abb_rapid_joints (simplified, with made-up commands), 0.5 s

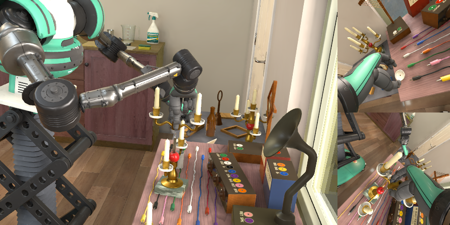R joints 60 39 -47 93 94 -88 -59, 477 -110 283, 1 0 -100, -22 97 0, 17, tips 15 30 124, 24 61 126, 6 63 126, -10 43 55, -22 42 51. L joints 16 61 -39 121 17 -66 68, 440 255 118, 0 -1 -100, -98 -21 0, 44, tips 15 -17 124, 24 -76 126, 6 -77 126, -10 -40 66, -21 -39 59. Torso joints 246. Base. Camera 657 -1238 703, -17 93 -32, 98 20 6
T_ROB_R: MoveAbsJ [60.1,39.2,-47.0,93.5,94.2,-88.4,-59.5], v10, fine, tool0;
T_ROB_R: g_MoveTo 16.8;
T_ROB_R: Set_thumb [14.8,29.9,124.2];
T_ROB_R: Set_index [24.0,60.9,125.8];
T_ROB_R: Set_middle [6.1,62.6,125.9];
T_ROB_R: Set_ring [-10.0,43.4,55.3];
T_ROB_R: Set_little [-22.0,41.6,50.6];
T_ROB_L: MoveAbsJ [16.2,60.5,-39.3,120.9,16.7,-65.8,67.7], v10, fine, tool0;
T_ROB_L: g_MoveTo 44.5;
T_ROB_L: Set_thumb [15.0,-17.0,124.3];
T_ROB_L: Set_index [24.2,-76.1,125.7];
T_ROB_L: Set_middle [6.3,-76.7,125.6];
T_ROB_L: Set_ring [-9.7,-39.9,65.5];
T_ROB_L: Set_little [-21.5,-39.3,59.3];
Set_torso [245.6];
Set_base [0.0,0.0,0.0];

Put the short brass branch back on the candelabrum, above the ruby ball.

T_ROB_R: MoveAbsJ [59.5,38.7,-47.5,92.3,94.0,-88.4,-61.8], v20, fine, tool0;
T_ROB_R: g_MoveTo 1.8;
T_ROB_R: Set_thumb [16.4,42.9,120.3];
T_ROB_R: Set_index [22.5,53.5,123.7];
T_ROB_R: Set_middle [6.1,55.8,123.1];
T_ROB_R: Set_ring [-10.1,43.6,55.2];
T_ROB_R: Set_little [-21.4,41.6,51.4];
T_ROB_L: MoveAbsJ [15.5,59.7,-39.8,119.4,15.0,-64.9,68.2], v20, fine, tool0;
T_ROB_L: g_MoveTo 50.8;
T_ROB_L: Set_thumb [15.0,-14.0,124.3];
T_ROB_L: Set_index [24.2,-80.1,125.7];
T_ROB_L: Set_middle [6.3,-79.7,125.6];
T_ROB_L: Set_ring [-9.8,-40.0,65.2];
T_ROB_L: Set_little [-21.1,-39.2,59.4];
